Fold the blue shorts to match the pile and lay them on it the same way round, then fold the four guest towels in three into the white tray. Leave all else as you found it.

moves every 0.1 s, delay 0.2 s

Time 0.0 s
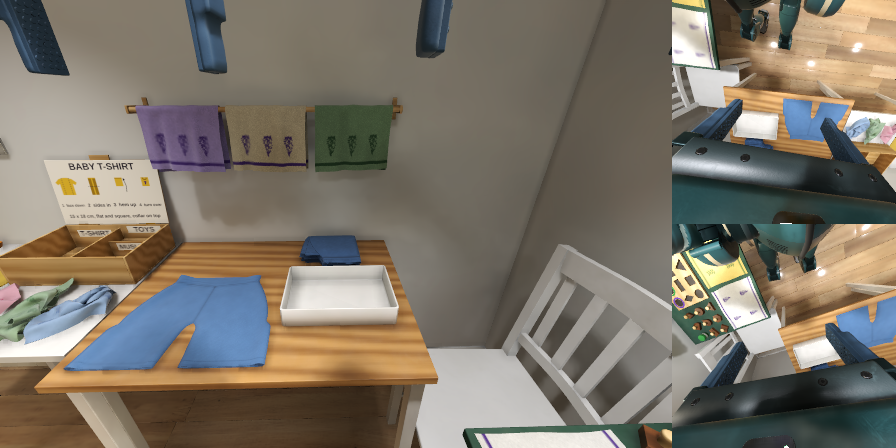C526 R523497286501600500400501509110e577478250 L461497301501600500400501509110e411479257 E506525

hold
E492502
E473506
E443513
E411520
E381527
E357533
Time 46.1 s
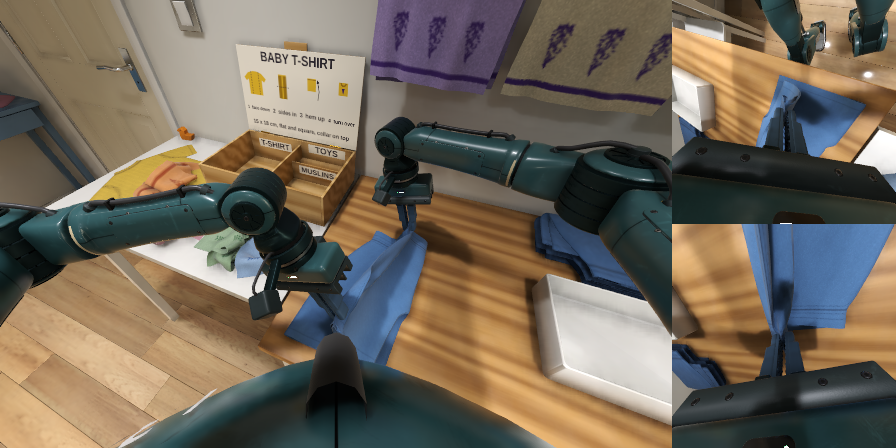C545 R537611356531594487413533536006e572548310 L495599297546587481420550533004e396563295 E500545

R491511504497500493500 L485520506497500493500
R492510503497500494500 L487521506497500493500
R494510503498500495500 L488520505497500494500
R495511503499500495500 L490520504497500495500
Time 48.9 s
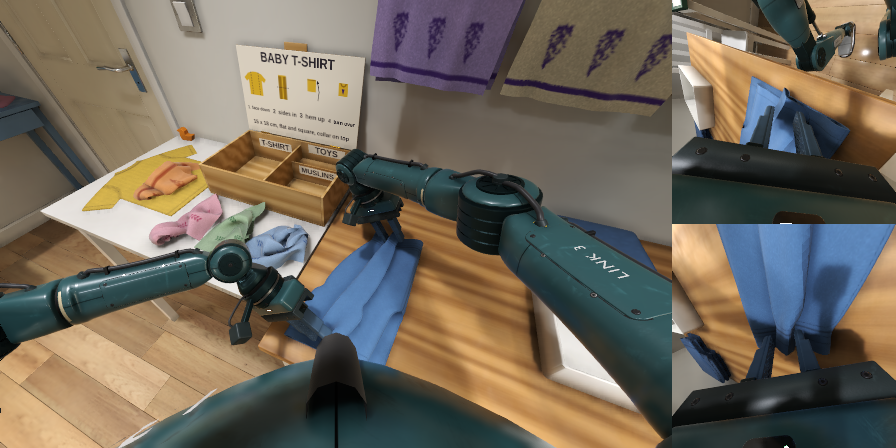C545 R533624358550584480422554532030e547557310 L490624298566571473435571527029e387577279 E500545

R505495498 L504495498
L503496499
hold
R500500500
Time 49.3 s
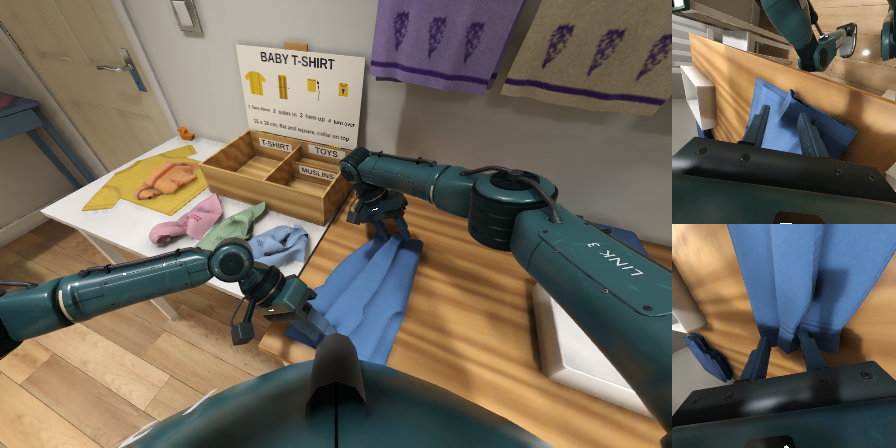C545 R535622357550584479422554532040e550556311 L492622297566571473435571527040e387577280 E500545

hold
hold
R499500500503500506508e518493501 L501499501503500508508
R498500501506500512517 L502498501506500515517
R499500501507500515500 L502498502508500518500e516486525
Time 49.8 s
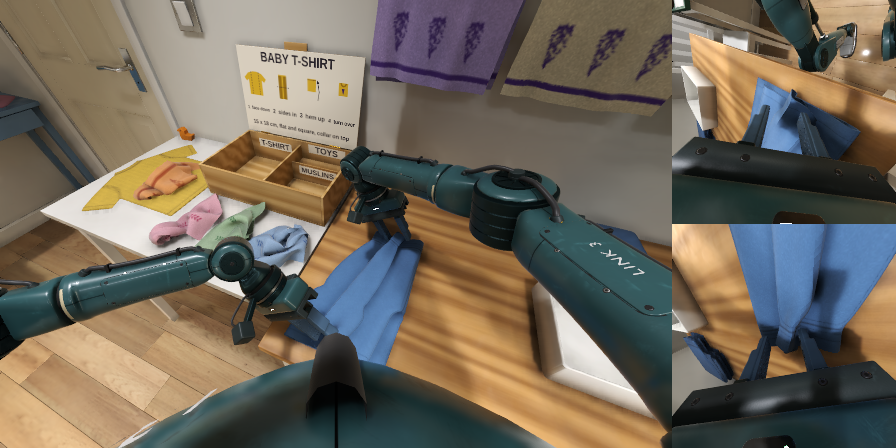C545 R535622357548586480421552532044e553555311 L492622297563573474432568528045e388576281 E500545

R497500502506500516512 L501499502508500519511
R496501502506500516500 L500500502508499519500
R497501501506500516505 L501501501508499518505
R497502501506500515500 L501503501508500518500
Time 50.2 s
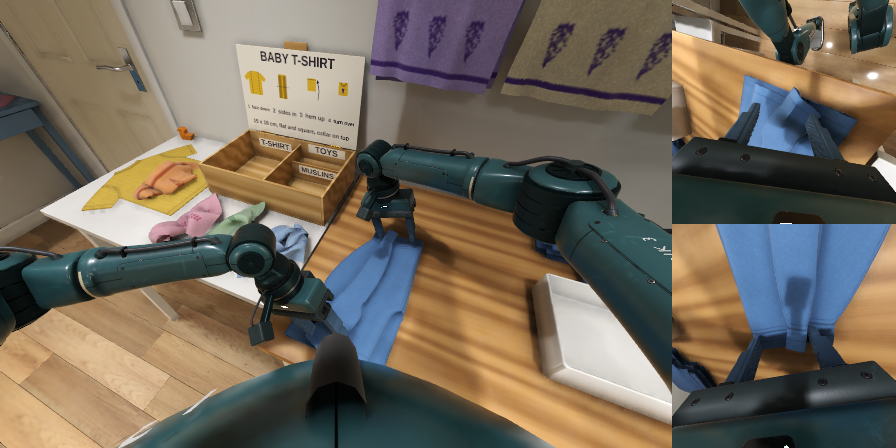C545 R533622358527596489412530536065e568553310 L492621298540590483417544534065e396571291 E500545

R497501502506500515505 L501504501507500518505
R496502502506500515500 L501506501507500518500
R497502501506501515505 L501506501508500519505
R497502501506501515500 L500506501508500519500
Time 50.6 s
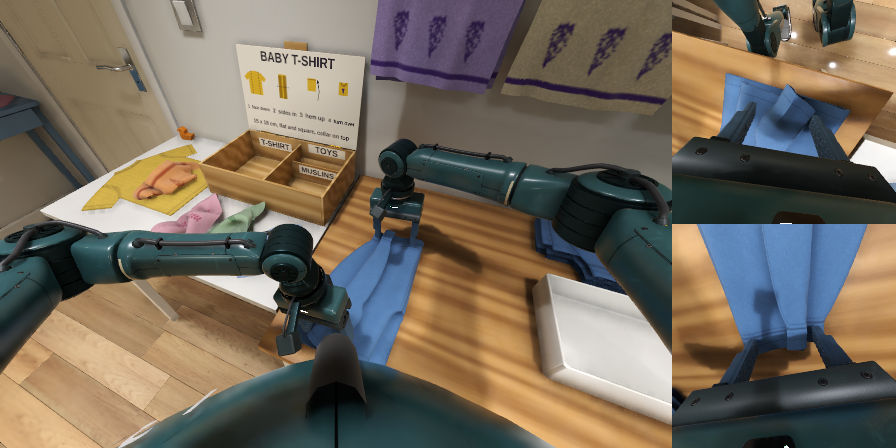C545 R532622358506600498408506538075e580555306 L493623298515599494409517537075e409568300 E500545

R497501502506500514500 L498504502507500517500
R496501502504500509500e512500494 L495503502504500511500
R494501502e500500500 L493502503
R491501503e492500504 L488502505
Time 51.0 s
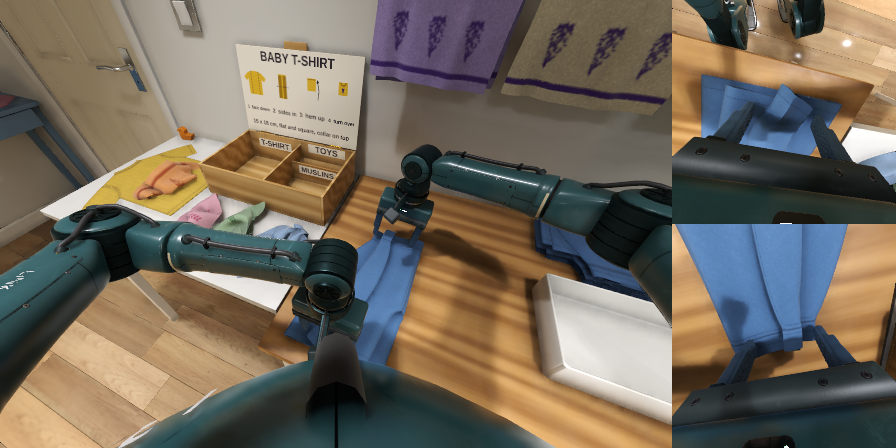C545 R530623359487599505408486538080e588557302 L492625299492600503408491538080e421566305 E500545

R489501504 L483502506
R488501505 L479501508
R485500506 L478500509
R485500506 L478500509
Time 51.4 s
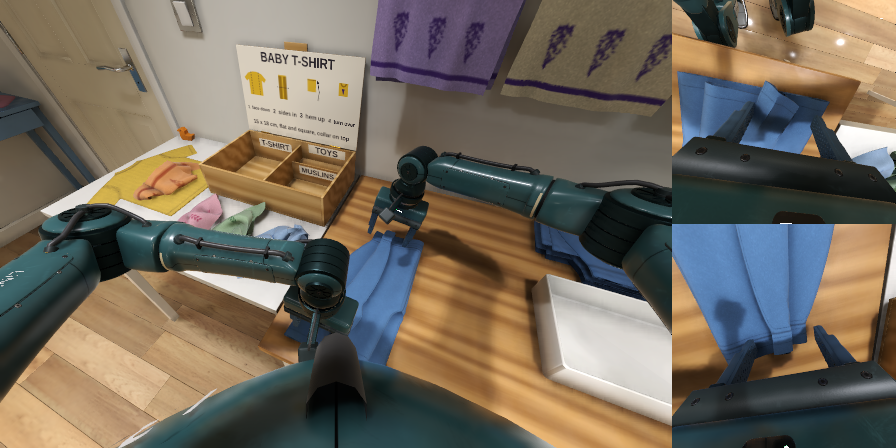C545 R526623360487599505409486538080e584558304 L485626301492600503408491538080e415566303 E500545

R485500506 L478500509
R486501506 L478500509
R486500506 L477500509
R485500506 L477500510e479491492
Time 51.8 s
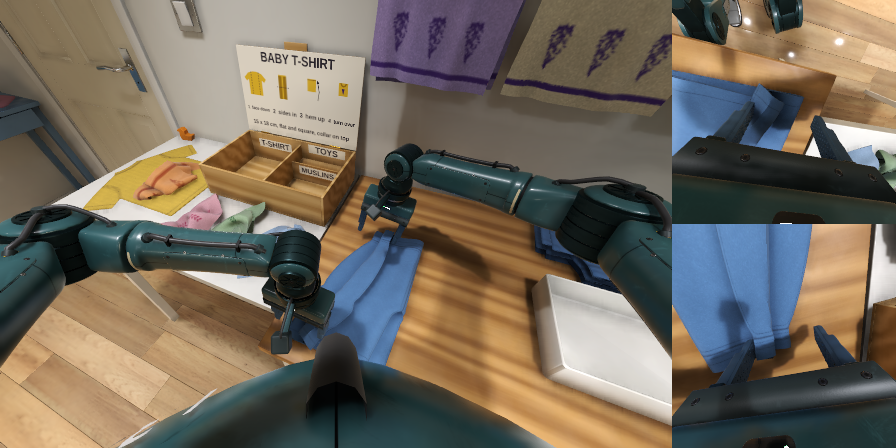C545 R520623363487599505409486538080e578558306 L476626305492600503408491538080e405564300 E500545

R485500506 L477500510
R485500506 L477500510
R486500506 L479500509
R488500505 L482500508
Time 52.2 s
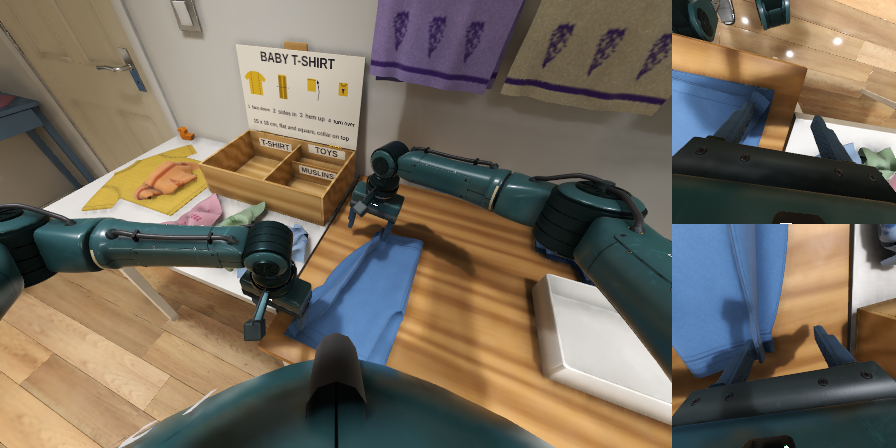C545 R514623365487599505409486538080e571558308 L466626309492600503408492538080e397560296 E500545

R490499504 L485499506
R493493503 L490494505
R494486503 L494486505
R497478502 L497477506
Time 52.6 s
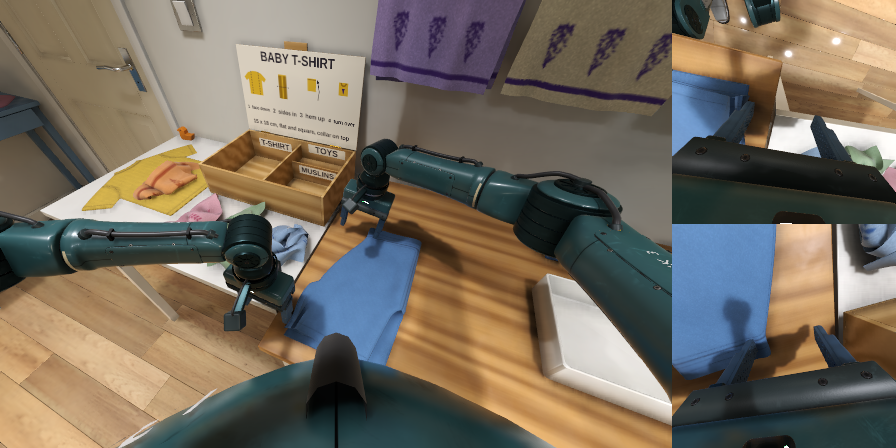C545 R509622367487599505408486538080e566558309 L460625312492600503408492538080e392559293 E500545

R498474501e501485503 L499472507
R499481501 L500480504
hold
hold
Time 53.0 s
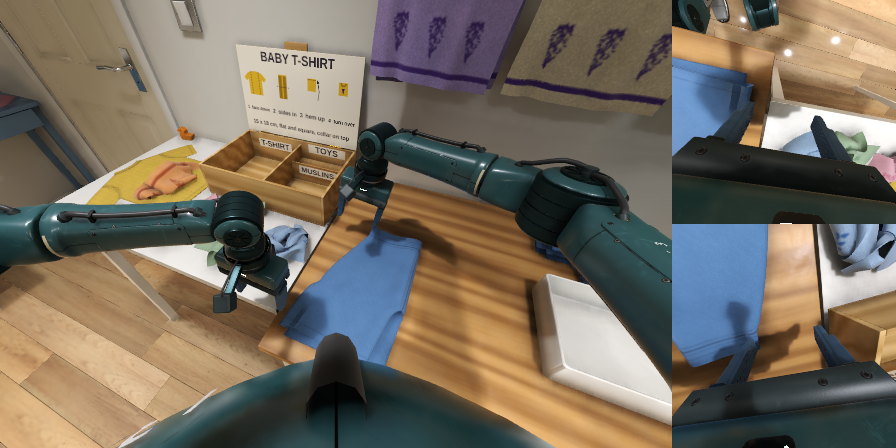C545 R508613368487599506409486538080e566553310 L459615314492600503408492538080e391554294 E500545

R500500500
B500500499
B500500490
B501501473
B501501455
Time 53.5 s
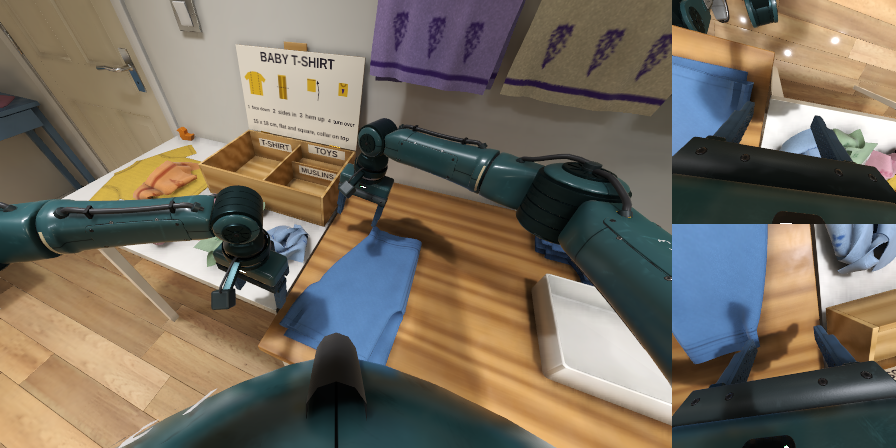C545 R508613368487599505409486538080e567553310 L459615314492600503408492538080e391554294 E500545

B502501442
B502501435
B502502436
B501502443
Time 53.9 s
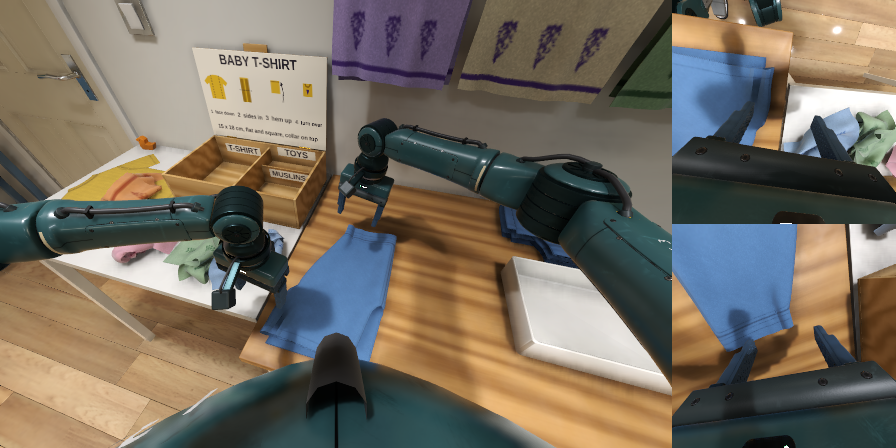C545 R508613368487599506409486538080e566553310 L459615314492600503408492538080e391554294 E500545

B501501458
B500500476
hold
hold
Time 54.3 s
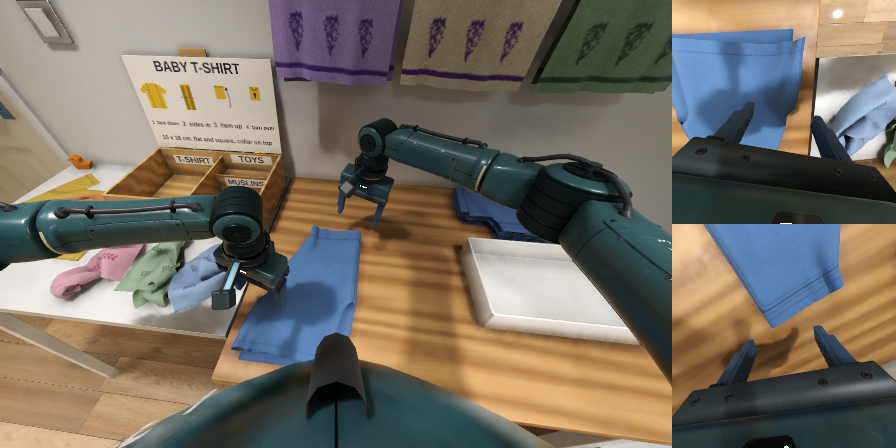C545 R508613368487599506409486538080e566553310 L459615314492600503408491538080e391554293 E500545

hold
hold
hold
hold
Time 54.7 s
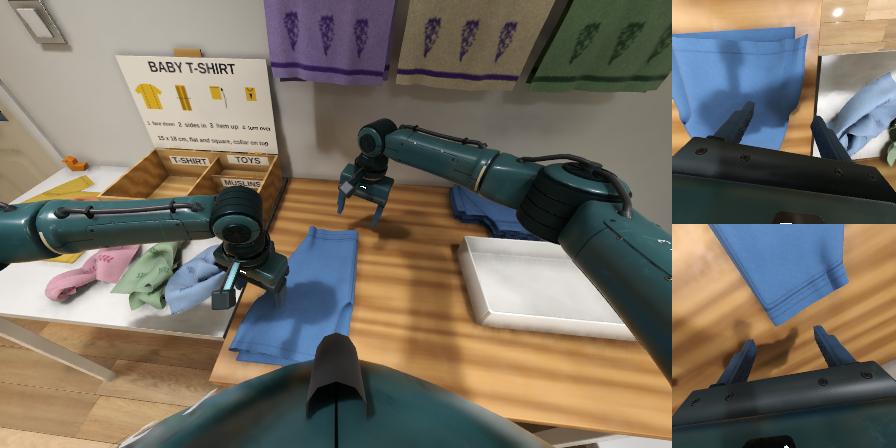C545 R508613368487599505409486538080e566553310 L459615314492600503408491538080e391554293 E500545

R501499497501492500497 L503497508500505499497
R501499495502485500496 L506494517499509498496
R502499494502482500500 L507493521499511498500
R501499493502481500500 L507494521499512498500
R501499493502481500500 L507494520499512498500
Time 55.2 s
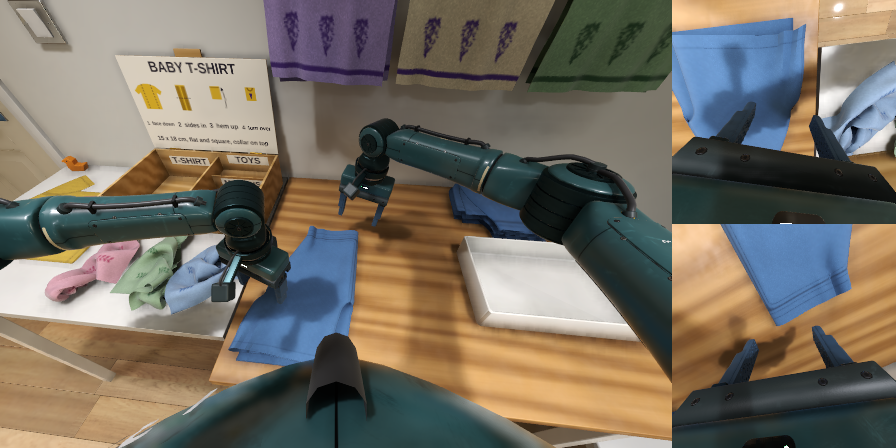C545 R509613366486599506404485525076e569553310 L461614319494600503411494545076e392553295 E500545

R500499494502481501495 L508494520500511497495
R500499494502482501500 L507496519500511497500
R500499494502482500500 L507497518499511498500
R500500494502481500500 L507497518499512498500
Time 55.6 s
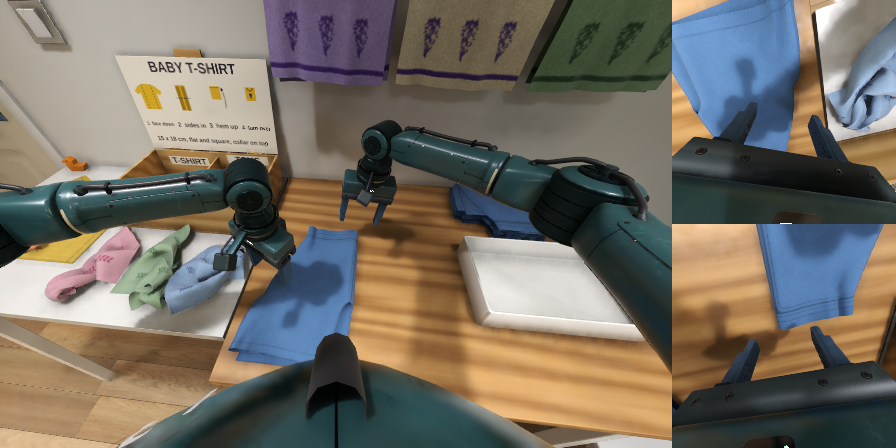C545 R509613364485599505401485497071e571554309 L464611327498600502420497559071e395552297 E500545

R500500495501482500496 L507498517499511498496
R499500495501482500500e503497499 L507498517500511498500
R499500495502482500500 L508499516500511498500
R500500495502481500500 L508499516499512497500
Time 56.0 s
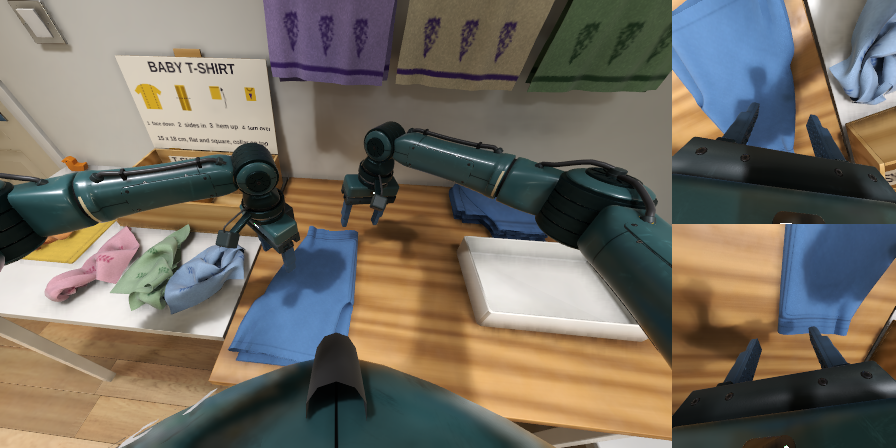C545 R509612361484599503405485471067e573554309 L467610334501600501431501572067e399552300 E500545

R500500496502482501496 L508499515499512497496
R499500496502482501500 L508500515501512497500
R499501496503482500500 L508501515502512498500
R498501496503482500500 L507502514501513498500
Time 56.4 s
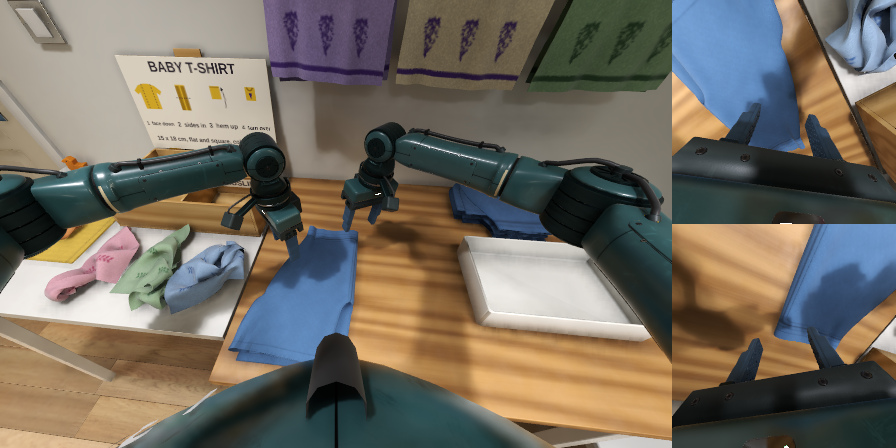C545 R509612360482598502417486446063e574554308 L470610341506600499445504583063e403552302 E500545

R498502496502483500495 L508503514501514497496
R498503496502483501500 L508504514502514497500
R497504496502483501500 L508504513502513497500e510499505
R497504497503482501500 L508505513502513497500
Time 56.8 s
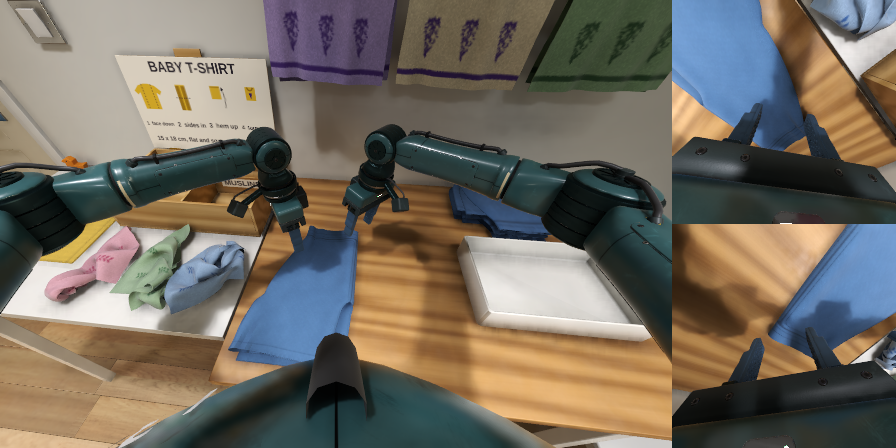C545 R508613358482598501433489426058e574555308 L473611347509600500462504592059e407553304 E500545

R496504497503482500496 L508506513502514497495
R497505497503483500500e498499501 L508507512501514497500
R496505497502483500500 L509507511501513497500
R496505498502483501500 L509508511502513497500
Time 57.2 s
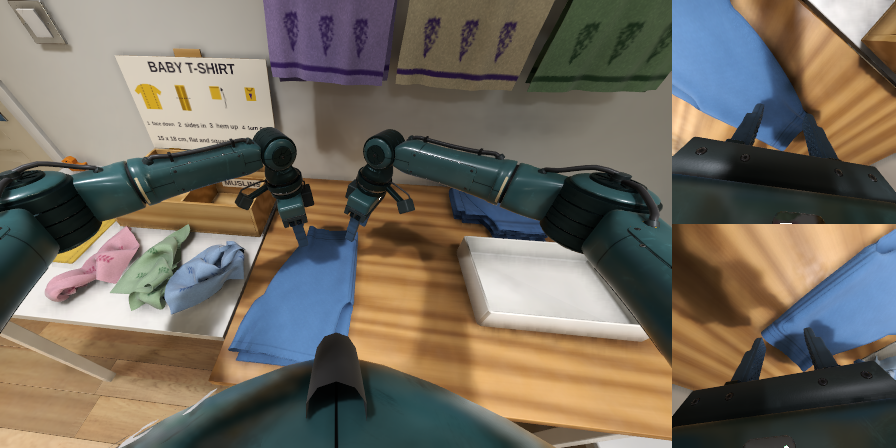C545 R507615356481598500455492411054e574555308 L477613352513599500481503598054e411554305 E500545

R496506498503482501496 L509509511502513498496
R496507498503483501500 L508510511502513498500
R496506497502484500500 L508510509501513497500
R497504498501490500500 L504506505501508498500
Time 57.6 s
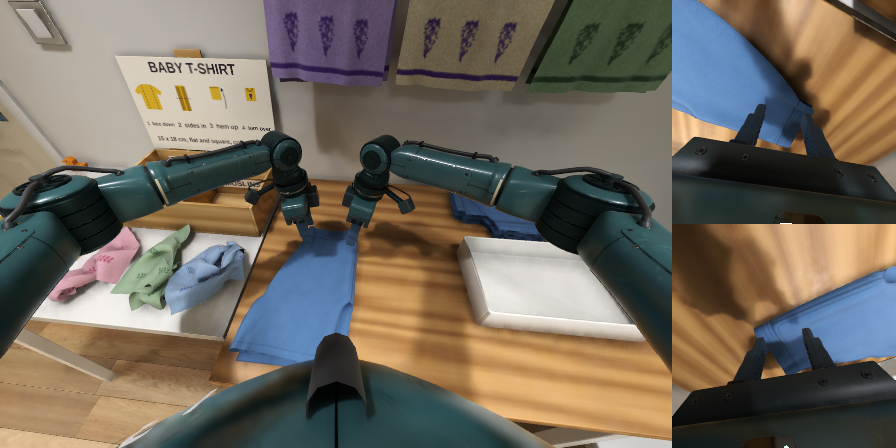C545 R505617355481598499479495402050e573557308 L480617357517599499500501600050e416556307 E500545

L502501502
hold
hold
R501503501 L500504500
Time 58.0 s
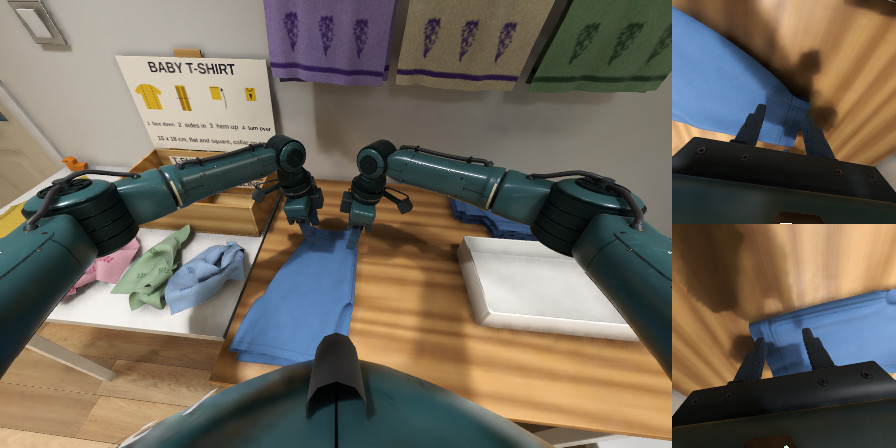C545 R504619355481598498491496400050e572557308 L482619359519598498510500600050e418558307 E500545

R501506500 L500507500
R501510500 L501511500
R500512500 L501512500
R500513500 L501513499
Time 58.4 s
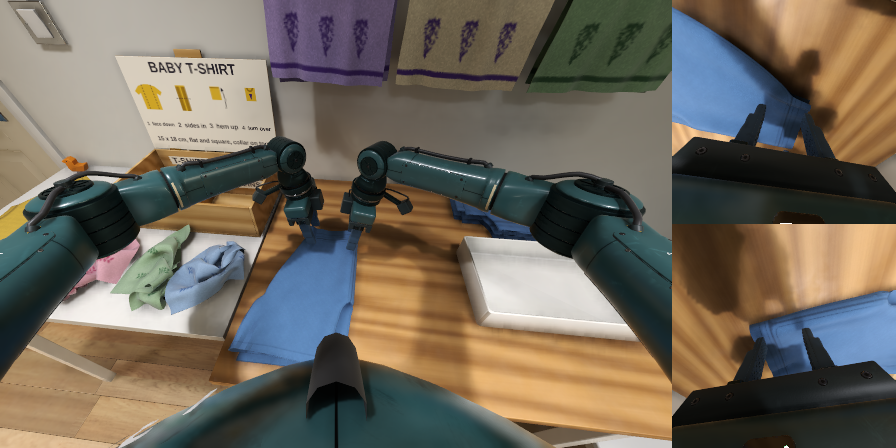C545 R504621355481598498491496401050e572558308 L482621359519598498510500600050e419559307 E500545

R501512499 L501512499
R501510500 L501512499
R501508500 L500510500
R500505500
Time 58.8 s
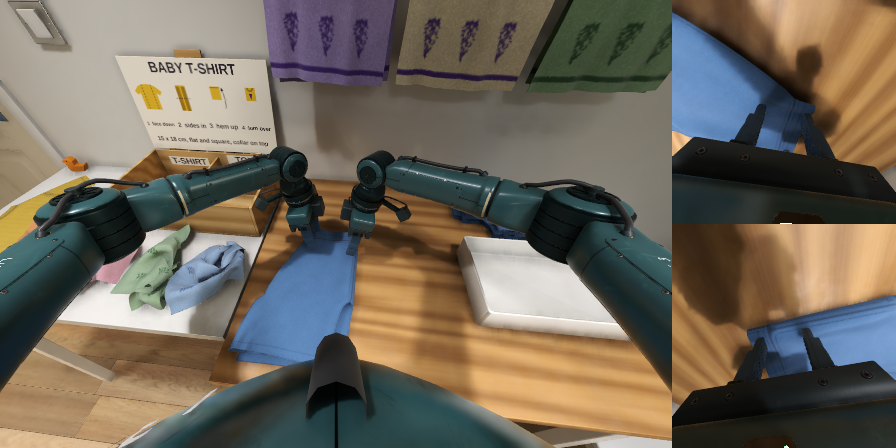C545 R505626355481598498491496401050e571561307 L483626359519598498510500600050e420561306 E500545

hold
hold
R500502500 L501503500
R500503500500500500493 L501505500500500500493
